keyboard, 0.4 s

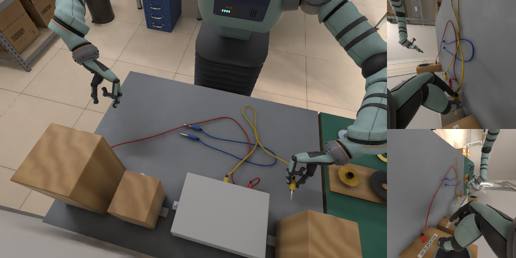R -235 479 368, -17 75 -64, 98 9 -16, 26, tips 12 13 104, 12 65 105, 5 37 62. L 295 568 169, -28 71 -65, 92 0 -39, 3, tips 13 -28 105, 13 -50 106, 6 -37 53. Base. Camera 635, 2 86 51, 100 -3 0

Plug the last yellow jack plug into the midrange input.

R> x1 L> d20 f20 s28 i1 q7 x3 thumb 1 -4 -2 index 1 6 -3
